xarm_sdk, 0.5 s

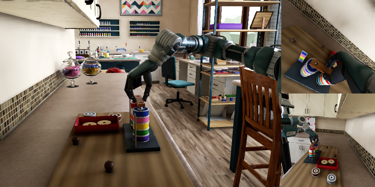R 555 -69 163, 0 1 -100, 95 31 0, 20, tips 14 29 125, 23 63 126, 6 63 126, -10 43 56, -22 42 51. Base. Camera 373 745 366, 21 -95 -22, -98 -21 0
arm.set_servo_cartesian([555.1, -69.3, 162.7, 179.9, -0.3, 108.1])
arm.set_gripper_position(174)
arm.move_thumb(14.5, 28.8, 124.8)
arm.move_index(23.3, 63.3, 125.6)
arm.move_middle(6.3, 63.5, 125.5)
arm.move_ring(-9.8, 43.1, 55.6)
arm.move_little(-22.1, 42.0, 51.1)
base.move(0.0, 0.0, 0.0)

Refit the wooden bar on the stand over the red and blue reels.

arm.set_servo_cartesian([554.7, -69.6, 150.0, 180.0, -0.3, 108.0])
arm.set_gripper_position(41)
arm.move_thumb(15.2, 34.8, 123.8)
arm.move_index(23.3, 60.1, 124.6)
arm.move_middle(6.3, 60.4, 124.4)
arm.move_ring(-10.0, 42.6, 56.1)
arm.move_little(-21.7, 42.0, 51.2)
